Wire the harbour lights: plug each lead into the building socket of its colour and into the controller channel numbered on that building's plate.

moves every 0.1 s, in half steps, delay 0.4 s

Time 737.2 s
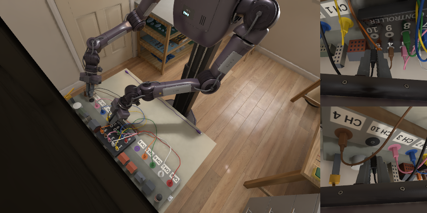C556 R412690385487579440598500478011e478619476 L453684339447579470549499413011e571624367

L504472500
L504462500
L504458500
L505462498e502498490
L516476491e510500489
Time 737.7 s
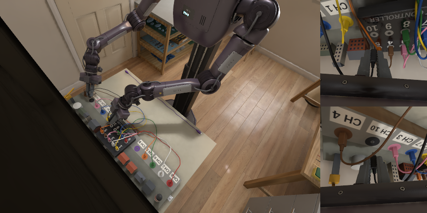C556 R412690385487579440598500478011e478619476 L452682339447579470549499413011e571624367

L523488483
L527498481
L525502482
L516514493
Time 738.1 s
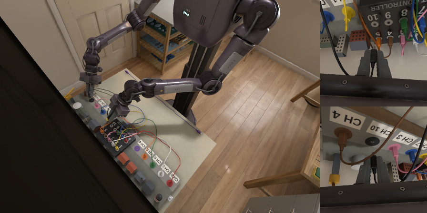C556 R412690385487579440598500478011e478619476 L453674339447579470549499413011e572624366

L507528497
L502540499
L502546499
L503546501
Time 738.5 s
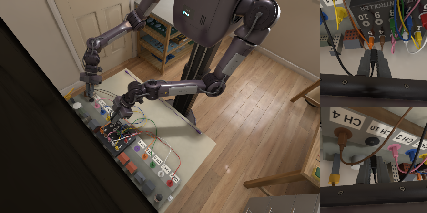C556 R412690385487579440598500478011e478619476 L458673335447579470548499413011e577625365

L503540501
L503528503
L502514504
L495504509
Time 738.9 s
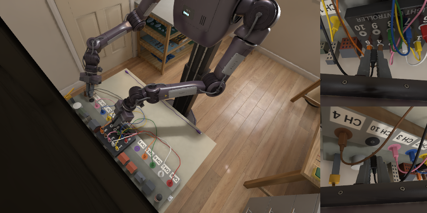C556 R412690385487579440598500478011e478619476 L458682334447579470549499413011e576625366

L487500515
L482498519
L482496519
L487498510
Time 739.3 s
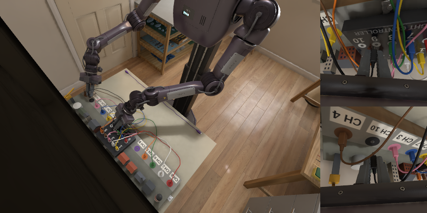C556 R412690385487579440598500478011e478619476 L458689335447579470548499413011e575625366

L493498503
R504498500 L499498498
hold
hold
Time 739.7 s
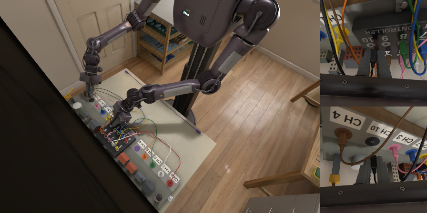C556 R412690385487579440598500478011e478619476 L454689339447579470549499413011e571624368

hold
R503500501 L503498501
R503504501 L503500501
R504512498 L502502499
